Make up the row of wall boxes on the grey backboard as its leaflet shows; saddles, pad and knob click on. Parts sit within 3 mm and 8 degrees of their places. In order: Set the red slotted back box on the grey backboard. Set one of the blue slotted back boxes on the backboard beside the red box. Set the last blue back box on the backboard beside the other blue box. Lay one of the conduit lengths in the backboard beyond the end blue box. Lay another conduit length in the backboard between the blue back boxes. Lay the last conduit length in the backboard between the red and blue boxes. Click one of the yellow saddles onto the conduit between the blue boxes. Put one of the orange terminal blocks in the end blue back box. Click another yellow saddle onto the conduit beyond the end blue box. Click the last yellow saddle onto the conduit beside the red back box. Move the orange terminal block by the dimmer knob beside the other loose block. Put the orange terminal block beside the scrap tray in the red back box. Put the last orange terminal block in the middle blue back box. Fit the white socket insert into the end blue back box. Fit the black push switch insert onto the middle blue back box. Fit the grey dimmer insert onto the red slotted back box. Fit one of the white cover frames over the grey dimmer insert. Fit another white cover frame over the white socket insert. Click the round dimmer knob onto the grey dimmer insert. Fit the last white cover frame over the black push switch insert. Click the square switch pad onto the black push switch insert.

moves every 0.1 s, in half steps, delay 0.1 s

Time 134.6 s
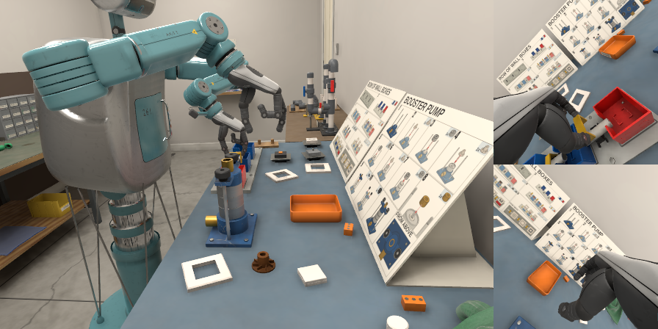C518 R507537425500600500599500487033t515513624i515580625m506544574e431501376 L485573500500600500400500509020t515478624i515430625m506456563e489513569

L500518500500504500500
L500510500
hold
L500502500
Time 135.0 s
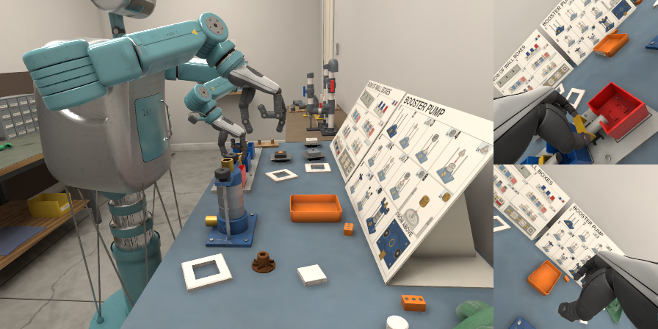C518 R507537425500600500599500487033t515513624i515580625m506544574e431501376 L485576500500600500401500511020t515478624i515430625m506456563e488514569

hold
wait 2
L501508498
L501516498499502502500
L501520498500502503500
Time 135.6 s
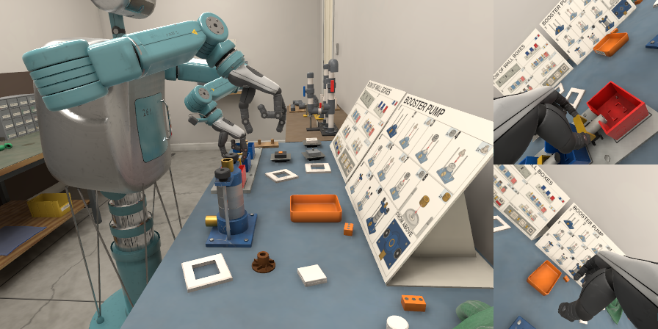C518 R507537425500600500599500487033t515513624i515580625m506544574e431501376 L485577500499600500401499511020t515478624i515430625m506456563e488515569

L502520501500502503500
L500518500
L502516501499502502500
L500514500
